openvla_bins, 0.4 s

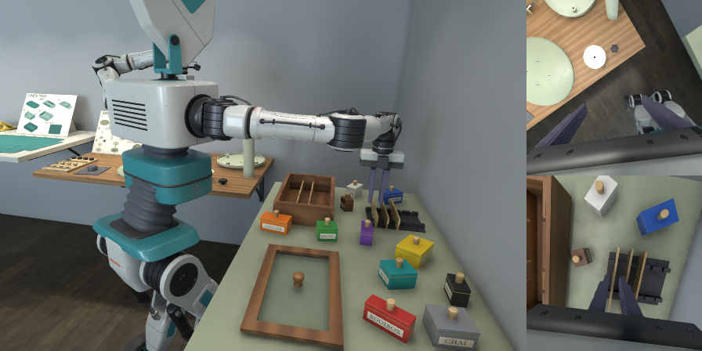R 376 80 1078, -2 95 32, 98 8 -19, 22. L -352 -269 1408, -2 95 32, 78 21 -59, 128. Camera 480, 2 -95 -32

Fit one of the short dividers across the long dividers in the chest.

128 146 134 128 128 128 44 128 128 128 128 128 128 255
